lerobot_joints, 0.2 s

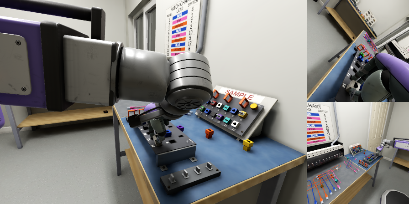R joints 9 83 36 49 -91 -115, 554 71 77, 16 22 -96, -18 97 19, 14, tips 15 32 122, 24 60 122, 6 60 123, -8 28 65, -17 31 57. Torso joints 692. Base. Camera 456 -275 285, 23 93 -29, 97 -24 2
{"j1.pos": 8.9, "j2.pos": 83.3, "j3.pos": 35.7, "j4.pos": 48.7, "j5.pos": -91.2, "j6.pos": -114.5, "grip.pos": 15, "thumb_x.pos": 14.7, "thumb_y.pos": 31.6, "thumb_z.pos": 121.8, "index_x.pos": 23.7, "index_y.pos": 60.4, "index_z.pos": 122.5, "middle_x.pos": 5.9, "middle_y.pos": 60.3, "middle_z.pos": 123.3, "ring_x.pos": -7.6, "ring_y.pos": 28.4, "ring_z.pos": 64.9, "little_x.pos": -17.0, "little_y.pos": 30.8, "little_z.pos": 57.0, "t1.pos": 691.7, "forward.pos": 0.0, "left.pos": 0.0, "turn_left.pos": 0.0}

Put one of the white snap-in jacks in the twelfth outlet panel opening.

{"j1.pos": 6.7, "j2.pos": 84.4, "j3.pos": 47.5, "j4.pos": 43.5, "j5.pos": -92.2, "j6.pos": -109.5, "grip.pos": 0, "thumb_x.pos": 16.9, "thumb_y.pos": 50.2, "thumb_z.pos": 114.7, "index_x.pos": 22.5, "index_y.pos": 52.4, "index_z.pos": 120.6, "middle_x.pos": 5.5, "middle_y.pos": 50.5, "middle_z.pos": 119.1, "ring_x.pos": -7.7, "ring_y.pos": 28.4, "ring_z.pos": 63.7, "little_x.pos": -16.5, "little_y.pos": 31.0, "little_z.pos": 57.6, "t1.pos": 691.7, "forward.pos": 0.0, "left.pos": 0.0, "turn_left.pos": 0.0}
